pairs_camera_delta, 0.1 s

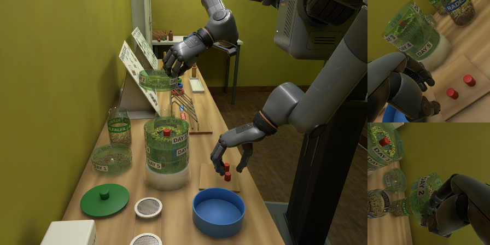R -30 -151 858, -46 66 59, -70 14 -70, 0, tips 17 39 123, 24 51 124, 6 51 123, -13 54 121. L 124 115 700, -7 92 38, 99 10 -7, 29, tips 17 -24 124, 26 -69 125, 6 -70 125, -15 -70 121. Base. Camera 1273, 1 -90 -43

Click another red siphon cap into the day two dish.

R: position x=+7 y=+22 z=-49 rotation rx=-0.1 ry=-5.4 rz=-2.6 grip=+1 thumb thumb_x=+5 thumb_y=+36 thumb_z=-20 index index_x=-2 index_y=-24 index_z=-13 middle middle_x=+0 middle_y=-6 middle_z=-3 ring ring_x=+0 ring_y=-7 ring_z=-3 | L: position x=+0 y=+0 z=+0 grip=-1 thumb thumb_x=+0 thumb_y=+0 thumb_z=+0 index index_x=+0 index_y=+0 index_z=+0 middle middle_x=+0 middle_y=+1 middle_z=+0 ring ring_x=+0 ring_y=+0 ring_z=+0
